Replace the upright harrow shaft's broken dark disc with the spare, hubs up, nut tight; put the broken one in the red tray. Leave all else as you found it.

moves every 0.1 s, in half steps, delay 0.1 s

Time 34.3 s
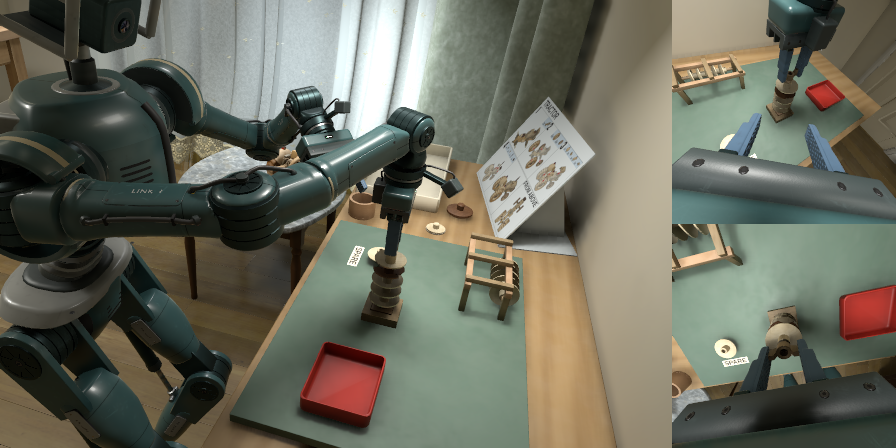C531 R533625444500600501484501401037e477583395 L513617473545557431416500445062e461630565

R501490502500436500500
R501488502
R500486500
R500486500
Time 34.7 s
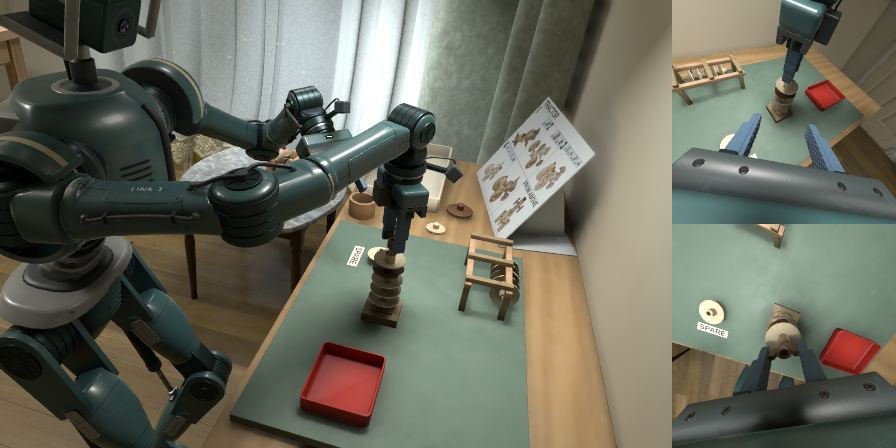C531 R533623444500600500531500405037e477582396 L513617473545557431416500445062e461630565

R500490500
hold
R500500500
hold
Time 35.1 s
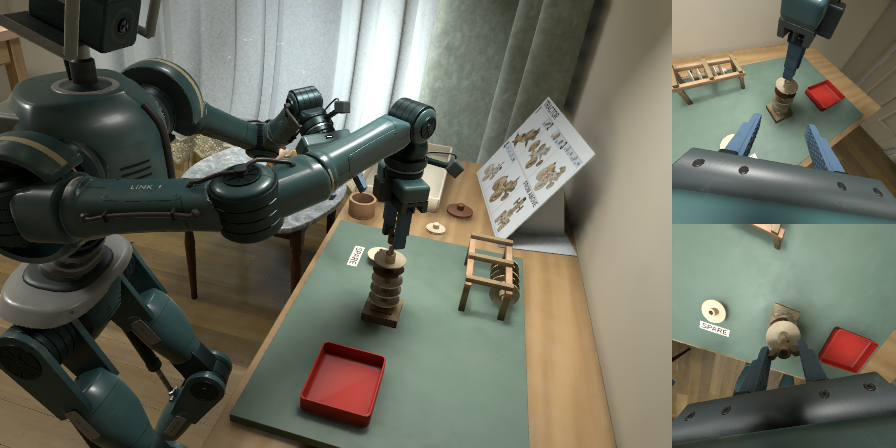C531 R533621444500600500531500405037e477581396 L513617473545557431416500445062e461630565

R500498500
R500488500
R504478492499500498500
R512484466502502489500
R523498437507506477500
